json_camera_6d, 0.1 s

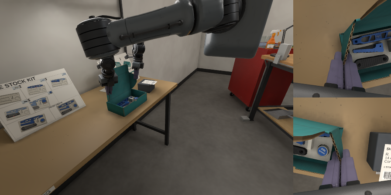R -80 -152 1044, -13 85 50, 20 -47 86, 6. L -228 -33 846, -16 71 68, 83 -28 48, 6. Base. Camera 509, -4 -89 -46
{"right": {"position": [-0.080, -0.152, 1.044], "rotation": [-0.971, -0.215, 0.106, 0.199, -0.473, 0.858], "gripper": 0.006}, "left": {"position": [-0.228, -0.033, 0.846], "rotation": [-0.533, -0.642, 0.551, 0.831, -0.277, 0.482], "gripper": 0.006}, "base": [0.000, 0.000, 0.000]}

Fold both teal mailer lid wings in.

{"right": {"position": [-0.079, -0.145, 1.036], "rotation": [-0.927, -0.308, 0.213, 0.341, -0.460, 0.820], "gripper": 0.000}, "left": {"position": [-0.218, -0.034, 0.852], "rotation": [-0.637, -0.620, 0.458, 0.740, -0.326, 0.588], "gripper": 0.000}, "base": [0.000, 0.000, 0.000]}
